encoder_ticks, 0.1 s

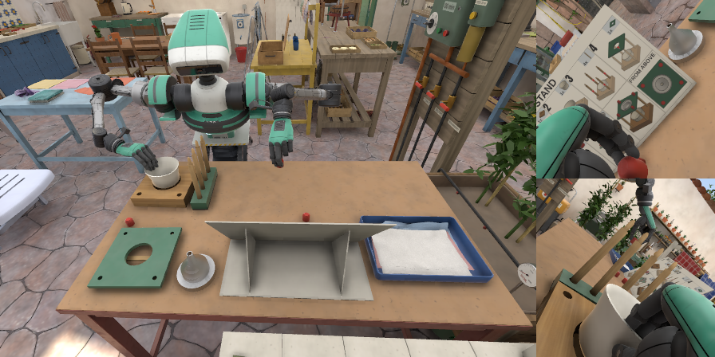R joints 79 110 -81 133 160 -48 -95, 348 -215 103, 17 49 -86, 18 84 51, 0, tips 16 42 123, 21 55 125, 3 51 125, -12 54 121, -27 62 109. L joints 67 88 -31 133 76 -75 32, 467 293 200, 12 12 -99, -97 21 -10, 17, tips 15 -29 124, 24 -60 125, 6 -61 125, -10 -43 56, -22 -42 51. Torso joints 165. Base. Camera 1163 283 696, -77 -3 -63, -2 100 -3
2950,3297,1123,3564,3873,1503,970,0,16,42,123,21,55,125,3,51,125,-12,54,121,-27,62,109,2808,3053,1697,3562,2911,1194,2407,17,15,-29,124,24,-60,125,6,-61,125,-10,-43,56,-22,-42,51,165,0,0,2048

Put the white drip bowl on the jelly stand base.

2946,3293,1106,3561,3875,1510,948,0,15,74,105,19,31,112,5,43,120,-12,49,119,-27,61,109,2808,3053,1697,3562,2912,1194,2407,2,16,-49,118,22,-52,123,6,-51,121,-10,-43,55,-22,-42,51,165,0,0,2048
